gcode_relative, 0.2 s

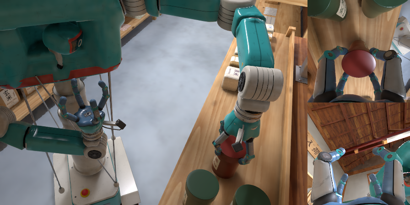R 329 56 223, -1 0 100, -94 -33 -1, 86, tips 0 -49 123, 50 0 123, 0 50 123, -49 0 123. L 526 396 102, 0 0 -100, 0 -100 0, 69, tips 0 42 123, 42 0 123, 0 -41 122, -41 0 123. Camera 797 63 599, -68 27 -68, 34 94 3

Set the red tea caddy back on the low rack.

T1 G91 G1 X0.0 Y0.0 Z0.0 A0.0 B0.0 C0.0 S86.4
T2 G91 G1 X0.4 Y0.5 Z-2.0 A0.0 B0.0 C0.0 S63.3
T2 M100 (thumb) 0.0 21.1 5.0
T2 M100 (index) 31.1 0.0 9.0
T2 M100 (middle) 0.0 -31.1 9.0
T2 M100 (ring) -31.1 0.0 10.0
